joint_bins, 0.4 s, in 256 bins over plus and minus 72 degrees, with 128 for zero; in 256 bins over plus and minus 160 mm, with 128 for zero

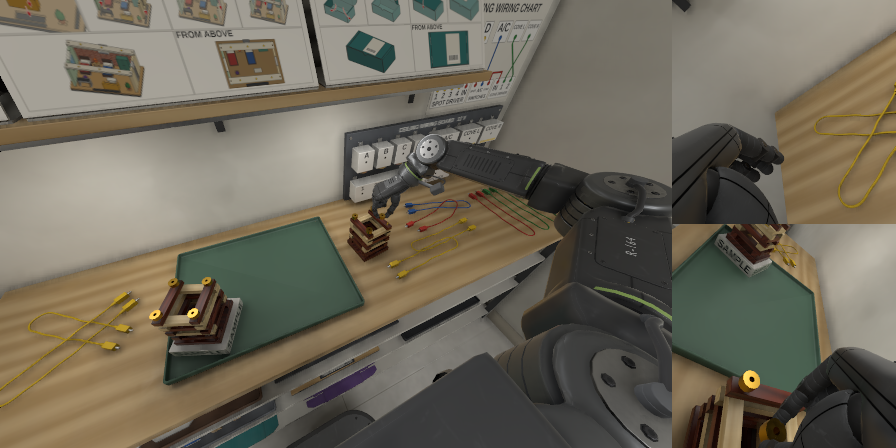R joints 93 74 -98 91 122 -63 -61, 494 -347 148, 1 0 -100, 37 93 1, 5, tips 13 27 104, 13 51 105, 6 37 53, -8 36 48, -19 35 44. L joints 34 117 -47 113 90 -39 28, 401 519 204, 0 0 -100, -97 -26 0, 81, tips 13 10 103, 18 -89 104, 3 -90 105, -11 -90 102, -24 -88 86. Torso joints 707. Base. Head -25 44. Camera 127 -35 562, 65 -30 -69, -42 -91 0

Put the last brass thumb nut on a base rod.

127 129 129 127 129 126 125 0 128 123 130 127 132 130 128 129 128 128 128 128 128 128 127 128 128 128 128 128 128 128 255 128 128 128 128 128 128 128 128 128 128 128 128 128 128 128 128 128 128 128 128 128
